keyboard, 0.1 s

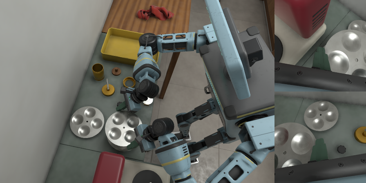R -28 974 445, -63 76 -14, -25 -4 97, 0. L 31 979 258, -61 76 -21, -31 1 95, 0. Base. Camera 1107, 6 87 49, 100 -6 0

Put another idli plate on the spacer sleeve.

R> f3 L> f3
